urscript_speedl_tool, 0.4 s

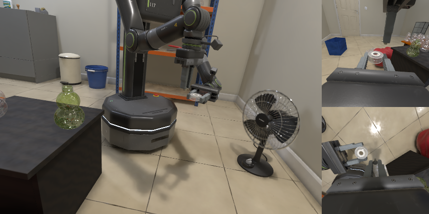R 103 140 605, 0 100 1, -64 0 -77, 14. L 151 189 624, -54 4 -84, -84 0 54, 41. Camera 326, 4 36 93, 99 -11 0

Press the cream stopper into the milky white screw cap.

speedl(in_tool([0.052, -0.102, 0.004, 0.00, 0.00, -0.26]), a=5) # right
rq_move(255) # right
speedl(in_tool([-0.001, -0.001, 0.000, 0.00, 0.00, 0.00]), a=5) # left
rq_move(252) # left
